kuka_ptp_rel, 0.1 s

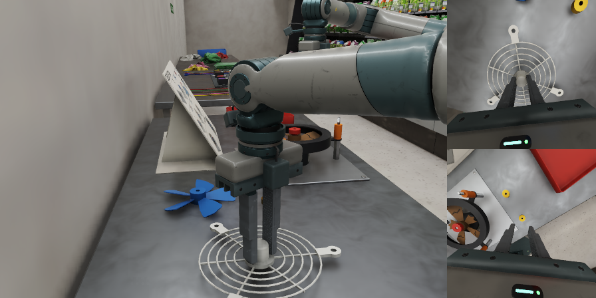R joints 106 47 -91 113 -76 95 -94, 542 -231 976, 0 0 -100, -34 -94 0, 38. L joints 107 67 -112 100 -85 82 -6, 569 471 855, 1 -1 -100, -62 -78 0, 29. Torso joints 593. Camera 469 959 1189, 29 -90 -32, -96 -29 -3

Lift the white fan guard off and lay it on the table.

L: PTP_REL {A1 -0.24, A2 -0.01, A3 -0.02, A4 -0.08, A5 -0.11, A6 -0.21, A7 -0.06}
L: GRIP(0.0)
